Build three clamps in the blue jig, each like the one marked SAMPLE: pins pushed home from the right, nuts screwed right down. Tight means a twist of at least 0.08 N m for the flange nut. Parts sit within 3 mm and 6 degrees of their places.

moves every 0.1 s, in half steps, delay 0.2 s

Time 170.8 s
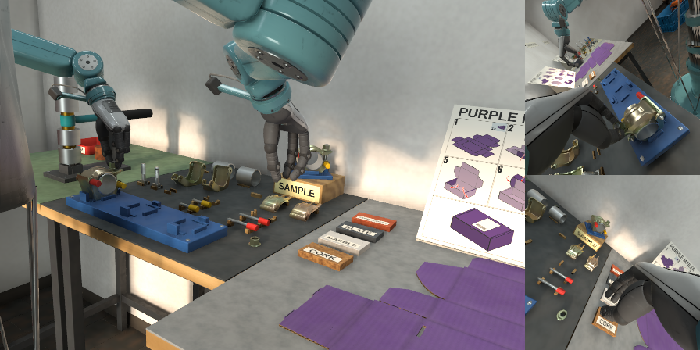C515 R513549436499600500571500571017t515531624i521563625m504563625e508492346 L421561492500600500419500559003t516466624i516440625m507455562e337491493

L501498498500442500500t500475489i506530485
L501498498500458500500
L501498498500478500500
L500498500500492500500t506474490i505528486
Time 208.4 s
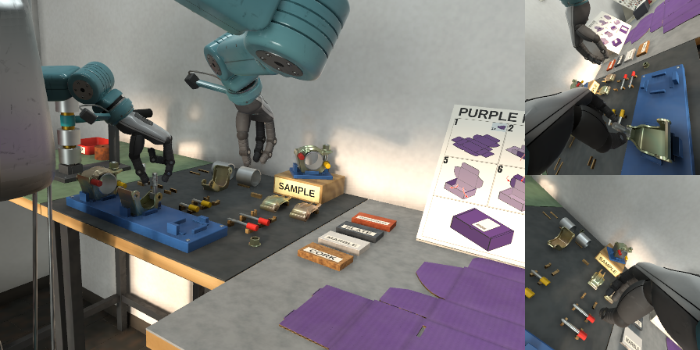C515 R499549464499600500558500581024t514527624i521567625m504567625e509492375 L448563473507600505402508480014t516474624i517433625m506457567e349517478

R463536530501510498500 L487452501499500502500m500500502
R452550541502514499500 L467456502497500503500m500500502
R444556548502516499500 L439474505497500503500m500499502
R440558549502518499500 L414492507495502505500
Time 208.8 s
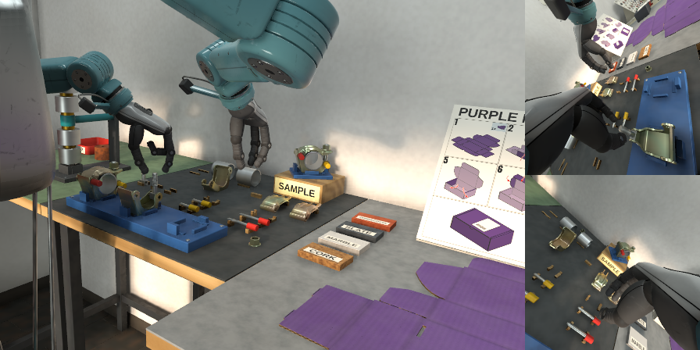C515 R495553468500600500561500579024t514527624i521567625m504567625e506496380 L447557472507600505402508480013t516474624i516433625m506457572e349515480

R440558549503518497500e436534564 L399504507494502507500
R445556546503516497500 L397508506494502507500
R455544540502514499500 L416512505496502507500
R466534528502510499500 L448522503
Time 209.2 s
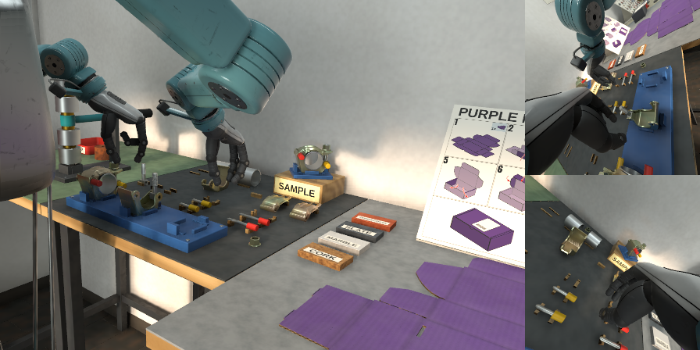C515 R484563477500600501570499572024t514527624i521567625m504567625e494504393 L433554473504600503402505480014t516474624i516433625m506457574e334512483

R479522517501506498500 L477522502
hold
hold
L500500500
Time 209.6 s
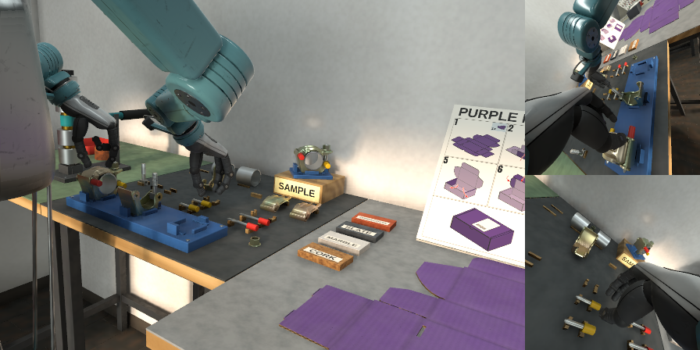C515 R475573484502600502576497565024t514527624i521567625m504567625e483508401 L418558474501600500402501481014t516474624i516433625m506457574e322508483

hold
hold
L500496500
L500494500
hold
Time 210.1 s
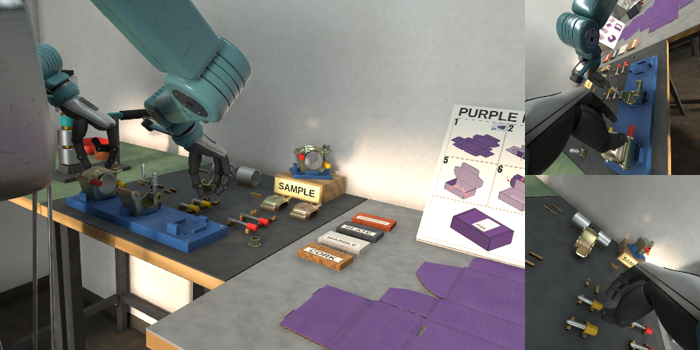C515 R475573485502600502576497565024t514527624i521567625m504567625e483508401 L418558474500600500402500481014t516474624i516433625m506457574e322508483

L500498500
hold
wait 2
Lt504498501i499496501m500500502
Lt527485497i499479501m499500514
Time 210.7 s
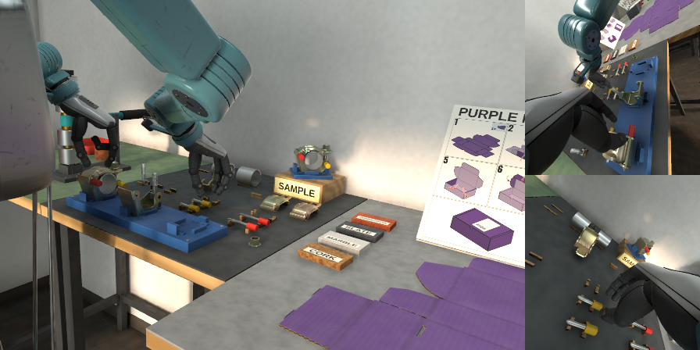C515 R475573485502600502576497565024t514527624i521567625m504567625e483508401 L418557474500600500402500481014t516474624i516433625m506457574e322508483

Lt546466485i500450491m498471546
Lt546449468i508439479m497419544
Lt522442457i511447472m499398516
Lt497452462i509472480m500421487
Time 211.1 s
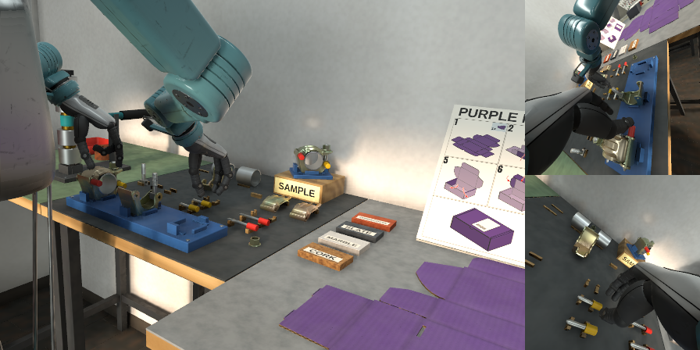C515 R475573485502600502576497565024t514527624i521567625m504567625e483508401 L418557474500600500402500481016t552454618i515399623m505447607e322508483

Lt487470475i505488489
Lt495490490i502498498m501492494
Lt495501504i503505506m500523513
Lt493511514i503519516m501580512
